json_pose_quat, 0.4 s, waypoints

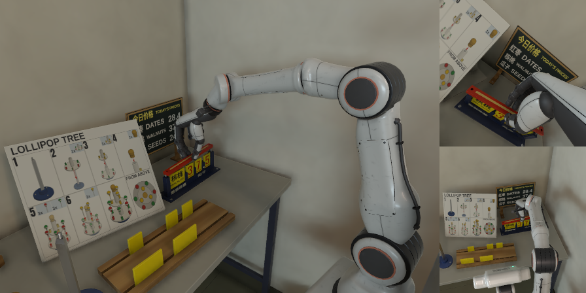R 705 80 119, 3 1 -100, 97 25 3, 16, tips 21 46 177, 34 83 178, 9 84 177, -15 61 80, -31 60 72. Base. Camera -59 599 562, 69 -60 -41, -65 -76 1
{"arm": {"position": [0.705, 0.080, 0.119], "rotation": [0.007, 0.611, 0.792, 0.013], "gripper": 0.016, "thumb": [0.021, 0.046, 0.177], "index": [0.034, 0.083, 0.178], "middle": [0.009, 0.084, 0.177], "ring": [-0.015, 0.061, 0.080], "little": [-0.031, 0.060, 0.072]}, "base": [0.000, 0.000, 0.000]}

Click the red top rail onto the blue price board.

{"arm": {"position": [0.706, 0.079, 0.116], "rotation": [0.007, 0.620, 0.784, 0.018], "gripper": 0.001, "thumb": [0.023, 0.066, 0.171], "index": [0.032, 0.071, 0.174], "middle": [0.008, 0.078, 0.175], "ring": [-0.014, 0.061, 0.079]}}
